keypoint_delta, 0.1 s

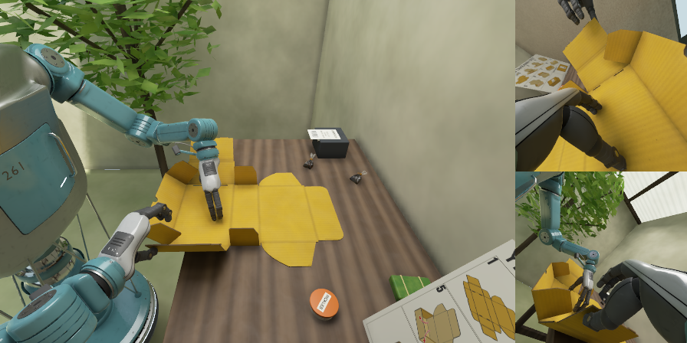R -201 419 339, 18 76 63, 21 -65 73, 53, tips 15 12 125, 21 80 126, 4 81 126. L -131 546 556, 2 100 -1, -33 2 94, 92, tips 15 7 125, 21 -101 125, 4 -100 125. Base. Camera 562, 1 60 80, 100 -1 0

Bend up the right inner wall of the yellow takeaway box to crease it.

R501476543500497504498503497t500502500i500501500m500500500 L499517501500497489490502518t501495501i500500500m501506502 B500500500
